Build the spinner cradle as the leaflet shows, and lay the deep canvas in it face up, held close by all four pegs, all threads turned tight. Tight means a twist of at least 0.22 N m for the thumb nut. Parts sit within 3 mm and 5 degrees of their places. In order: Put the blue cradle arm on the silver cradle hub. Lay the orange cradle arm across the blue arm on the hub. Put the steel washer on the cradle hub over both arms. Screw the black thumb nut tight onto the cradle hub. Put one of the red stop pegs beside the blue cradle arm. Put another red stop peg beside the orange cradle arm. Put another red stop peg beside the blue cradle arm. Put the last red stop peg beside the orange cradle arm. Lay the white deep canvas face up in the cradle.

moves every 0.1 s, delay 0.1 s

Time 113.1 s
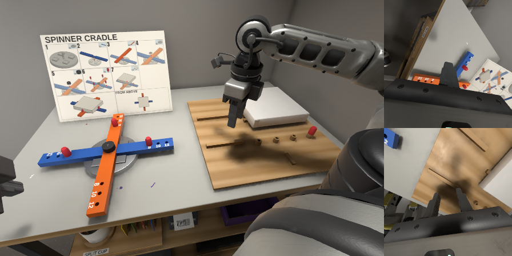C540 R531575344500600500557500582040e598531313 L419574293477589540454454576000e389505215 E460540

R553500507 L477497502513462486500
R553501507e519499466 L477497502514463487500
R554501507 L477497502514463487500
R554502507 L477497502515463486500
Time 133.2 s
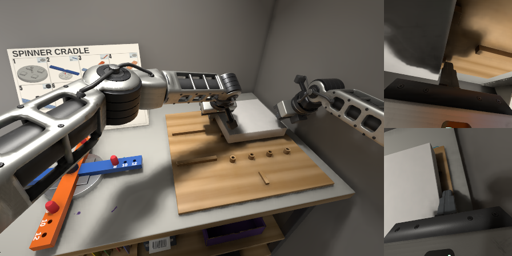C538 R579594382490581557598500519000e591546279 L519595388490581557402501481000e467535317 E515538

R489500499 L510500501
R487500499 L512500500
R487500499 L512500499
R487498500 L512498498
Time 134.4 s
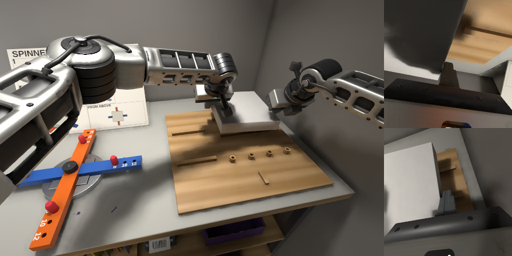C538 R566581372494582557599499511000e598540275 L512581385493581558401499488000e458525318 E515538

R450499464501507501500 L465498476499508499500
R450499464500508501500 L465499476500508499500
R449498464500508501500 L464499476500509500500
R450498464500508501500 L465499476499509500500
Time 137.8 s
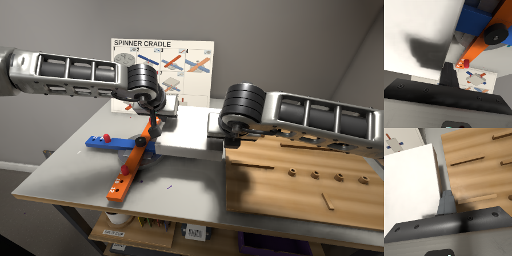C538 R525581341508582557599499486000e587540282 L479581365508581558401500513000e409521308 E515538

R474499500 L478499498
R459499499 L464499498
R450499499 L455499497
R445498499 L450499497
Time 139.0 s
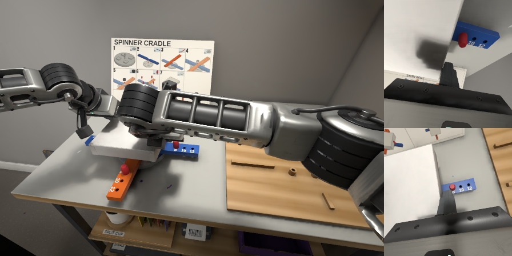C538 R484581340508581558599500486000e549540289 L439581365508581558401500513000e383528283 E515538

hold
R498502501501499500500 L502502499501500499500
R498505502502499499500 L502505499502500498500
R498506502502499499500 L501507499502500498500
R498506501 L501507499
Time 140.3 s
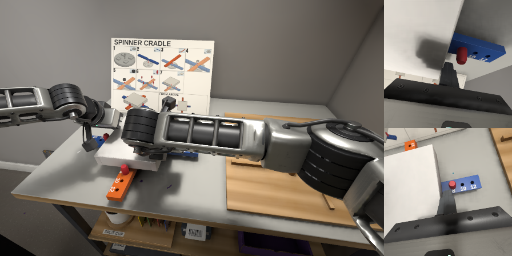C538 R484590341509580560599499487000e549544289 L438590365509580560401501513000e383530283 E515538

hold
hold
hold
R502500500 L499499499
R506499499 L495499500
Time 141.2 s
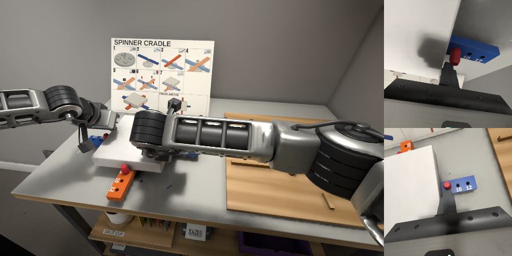C538 R488591341509580560599499487000e553545289 L435591365509580560401502513000e382531281 E515538

R507486499 L492486501
R503473498 L495473499
R506462489 L491462491
R512457479 L484457483
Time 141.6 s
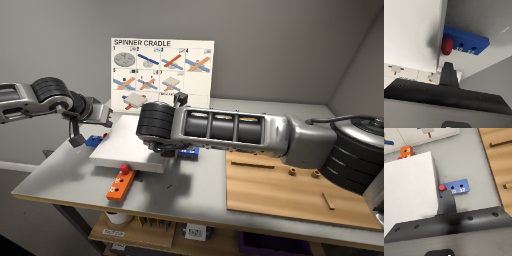C538 R491585340508580560599499487000e556542289 L431585365509580560401502513000e380531278 E515538

R516462471 L478462476
R518471468 L475471473
R516481474e516482498 L479481478e494507481
R511489483e511479498 L486489486e497508482
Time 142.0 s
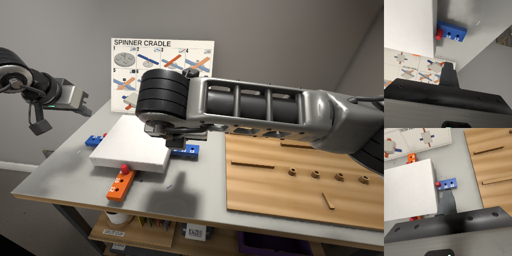C538 R497569328508579560599499487000e564534289 L422569356509580560401502513000e375535265 E515538

R505495492e505487499 L493496494
Re500497500
L500501500
hold
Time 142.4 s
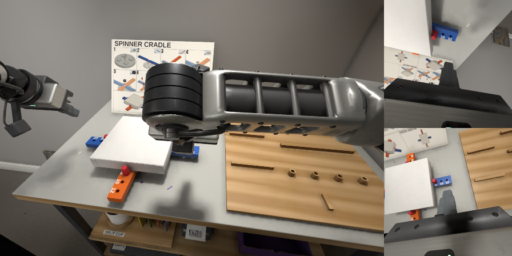C538 R500567324509579560599499487000e567530289 L419567352509580560401502513000e374537261 E515538

R500500500500500500540 L500500500501500500540
R500500500500500500540 L500500500501500500540
R500500500500500500540 L500500500500500500540
R500500500500500500540 L500500500500500500540
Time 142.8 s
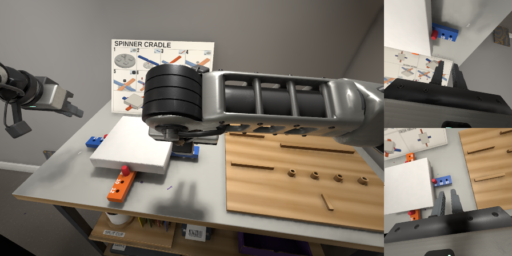C538 R500567324509580560599499487031e567530289 L419567352509579560401501513036e374538260 E515538

R500500500500500500540 L500500500500500500540
R500500500500500500540 L500500500500500500535
R500500500500500500530
hold
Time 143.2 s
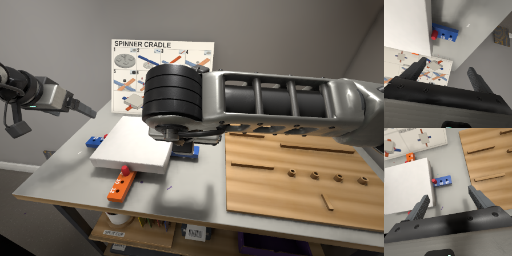C538 R500567324509580560599499487109e567530289 L419567352509579560401502513110e374538260 E515538

hold
hold
hold
hold
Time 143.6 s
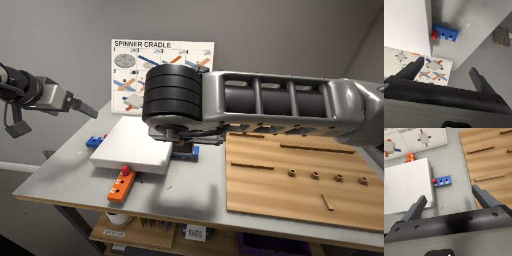C538 R500567324509580560599499487110e567530289 L419567352509579560401501513110e374538260 E515538

hold
hold
hold
hold
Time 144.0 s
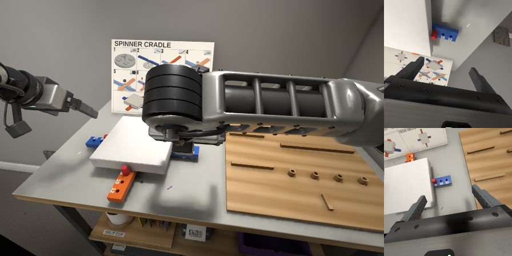C538 R500567324509580560599499487110e567530289 L419567352509579560401501513110e374538260 E515538

done
